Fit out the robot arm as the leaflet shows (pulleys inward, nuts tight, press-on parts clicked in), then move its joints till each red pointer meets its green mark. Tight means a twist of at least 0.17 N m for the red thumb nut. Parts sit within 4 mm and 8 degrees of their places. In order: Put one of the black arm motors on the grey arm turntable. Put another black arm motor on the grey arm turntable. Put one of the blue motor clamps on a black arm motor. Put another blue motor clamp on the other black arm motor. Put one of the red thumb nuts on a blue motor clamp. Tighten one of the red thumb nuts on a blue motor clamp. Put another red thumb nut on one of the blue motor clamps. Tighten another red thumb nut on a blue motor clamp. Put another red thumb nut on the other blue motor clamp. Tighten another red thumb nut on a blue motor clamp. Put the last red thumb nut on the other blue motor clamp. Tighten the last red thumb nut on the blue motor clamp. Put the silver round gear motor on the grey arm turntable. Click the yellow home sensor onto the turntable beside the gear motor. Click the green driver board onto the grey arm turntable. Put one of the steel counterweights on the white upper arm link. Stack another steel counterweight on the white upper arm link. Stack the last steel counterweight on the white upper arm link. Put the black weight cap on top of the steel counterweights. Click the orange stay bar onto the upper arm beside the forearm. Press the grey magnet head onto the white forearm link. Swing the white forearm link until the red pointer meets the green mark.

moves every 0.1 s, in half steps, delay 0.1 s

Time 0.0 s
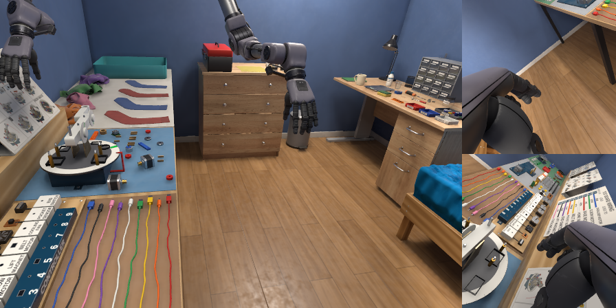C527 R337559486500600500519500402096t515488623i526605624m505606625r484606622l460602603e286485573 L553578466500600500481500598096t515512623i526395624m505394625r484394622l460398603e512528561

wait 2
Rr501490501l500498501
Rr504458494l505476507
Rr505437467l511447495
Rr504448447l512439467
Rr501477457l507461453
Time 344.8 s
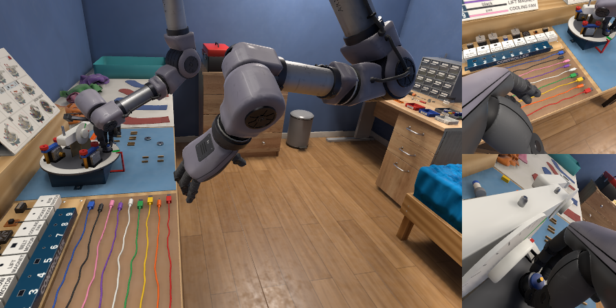C527 R392614482499600504489496599019t514527624i522562625m505561625r488543556l472540551e462539492 L494571374522581555594468509096t515512623i526395624m505394625r484394622l460398603e575523392

Rt500499500
Ri500501500m500501500
Ri500501500m500501500
Rt500499500i500504500m500503500
Rt501496500i501507500m500508500r500499503l500499502
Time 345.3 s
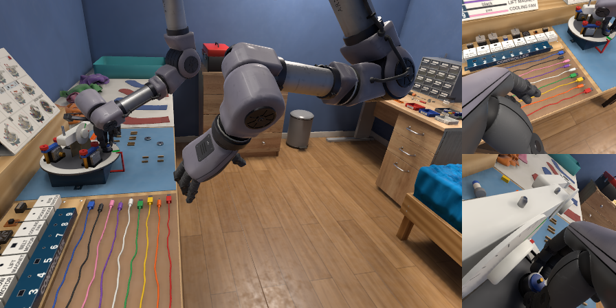C527 R392614482499600504489496599024t514524624i522564625m505563625r488543556l472540551e462539492 L494571374522581555594468509096t515512623i526395624m505394625r484394622l460398603e575523392

Rt501494500i501508500m500509500r500499505l501498505
Rt501496500r500499505l501497505
Rt500499500r500499505l500498505
Rt500502500r500499505l500499504
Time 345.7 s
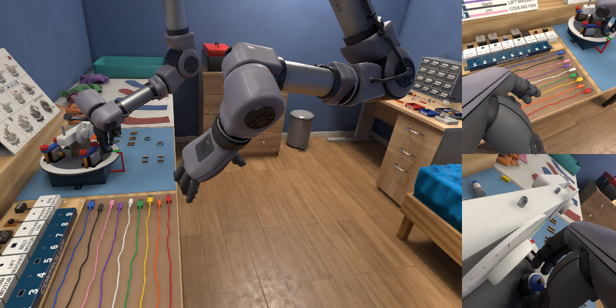C527 R392614482499600504489496599038t515519624i523572625m505572625r488542561l473538556e462539492 L494571374522581555594468509096t515512623i526395624m505394625r484394622l460398603e575523392

R502496499r500498504l500500503
R504480498
R506464499
R514470503
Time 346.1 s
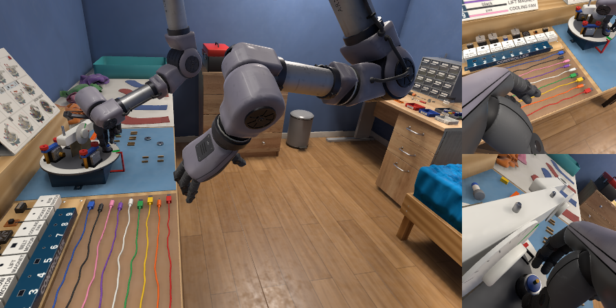C527 R392611482499600504489496599036t515521624i523572625m505573625r489540566l473537559e463539493 L494571374522581555594468509096t515512623i526395624m505394625r484394622l460398603e575523392

R521486504
R517496504
hold
R500500500
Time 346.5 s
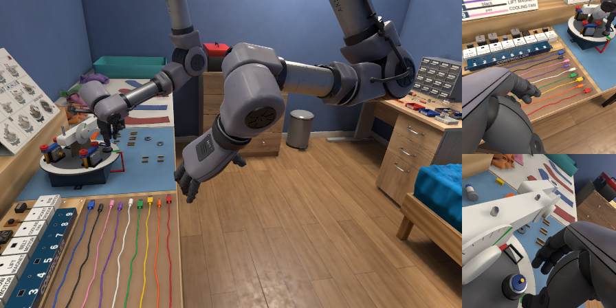C527 R396608483499600504489496599036t515521624i523572625m505573625r489540566l473537559e467538494 L494571374522581555594468509096t515512623i526395624m505394625r484394622l460398603e575523392

hold
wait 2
Rt500499500i500502500m500499500
Rt500492502i501510502m500490494
Rt500480502i502521502m500478479
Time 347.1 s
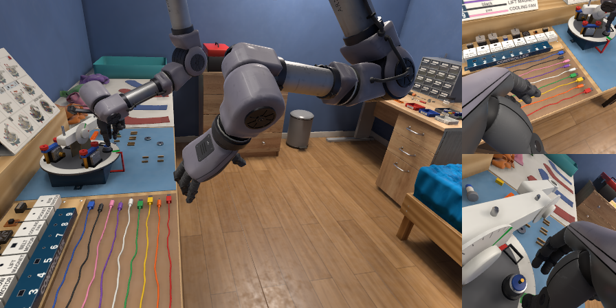C527 R396608483499600504489496599036t515521624i523573625m505573625r489540566l473537559e467538494 L494571374522581555594468509096t515512623i526395624m505394625r484394622l460398603e575523392

Rt500472500i502526500m500473461
Rt500475497i502522497m500482457
Rm500493472
Rm500499491
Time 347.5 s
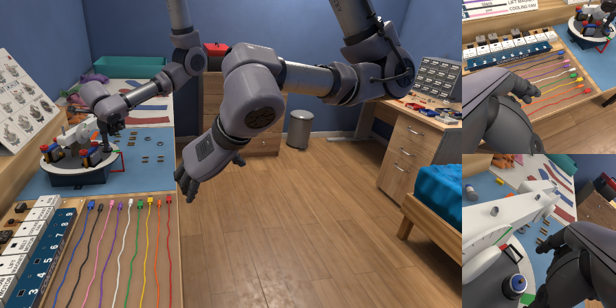C527 R396608483499600504489496599066t515492624i526602626m505544581r489540566l473537559e467538494 L494571374522581555594468509096t515512623i526395624m505394625r484394622l460398603e575523392

Rm500500497
Rm500500498
R500494496498490501500t501503501i500498500
R500486489497470503500t500507501i499494500
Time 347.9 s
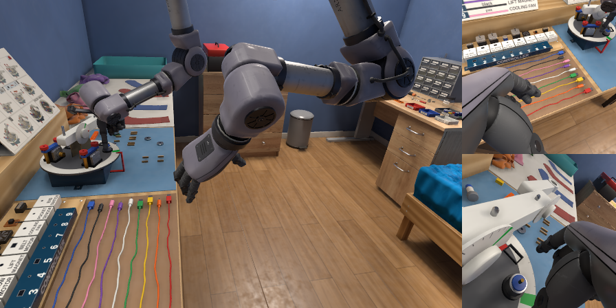C527 R396608483499600504489496599070t515488623i526602626m505543575r489540566l473537559e467538494 L494571374522581555594468509096t515512623i526395624m505394625r484394622l460398603e575523392

R503480486495450504500t500510501i499492500
R506478484493438503500t500511500i500493499
R511480484491430504500t500510500i499493499
R516486487491426504500t500511500i499492500
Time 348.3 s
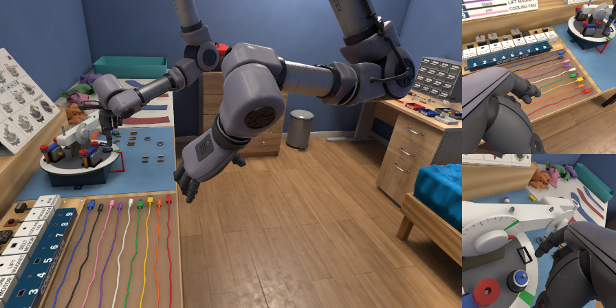C527 R396604479497600498451500587053t515500624i525592626m505543575r489540566l473537559e476535497 L494571374522581555594468509096t515512623i526395624m505394625r484394622l460398603e575523392

R521490489490426502500t500511500i499490500
R524492494490428502500t500511500i499489500
R526496500492428501500t500511500i499489500
R529498503491426500500t500510500i499489500
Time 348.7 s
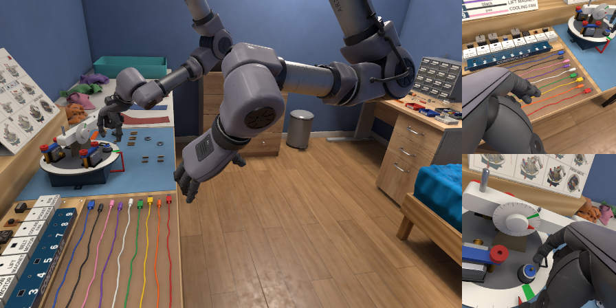C527 R401602477499600491412503548034t515513624i523580626m505543575r489540566l473537559e488526508 L494571374522581555594468509096t515512623i526395624m505394625r484394622l460398603e575523392

R530500504490426498500t500508500i500495500
R530502509492428497500t500506500i500495500
R532504512492426497500t500506499i499489498m500500499
R531506517493428494500t500498500i500498500
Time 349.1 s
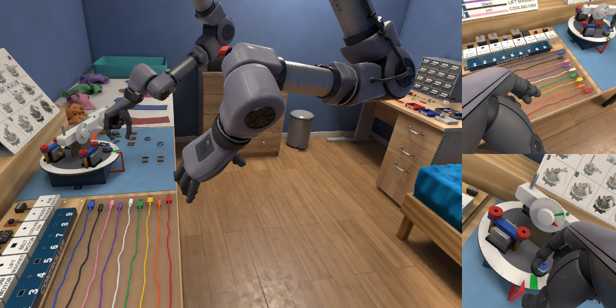C527 R408602478507599487400506493020t515522624i523571626m505543575r489540566l473537559e490516524 L494571374522581555594468509096t515512623i526395624m505394625r484394622l460398603e575523391

R530506520495432493500t500500501i500501500
R530506520496434495500t500499501
R529508522496438495500m500500501
R528508525498436494500
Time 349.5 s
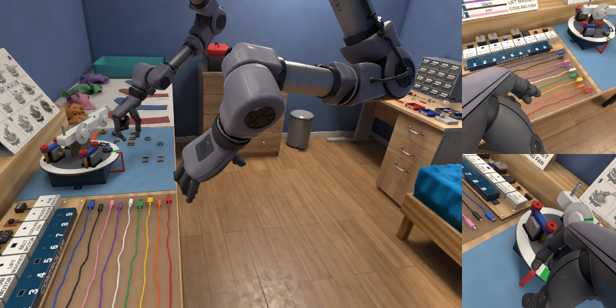C527 R415603482516598490416508446019t515523625i522569626m505543574r489540566l473537559e482508538 L494571374522581555594468509096t515512623i526395624m505394625r484394622l460398603e575523392

R529508527498436494500
R531510530499434492500
R533510536499430492500
R532510538499428492500
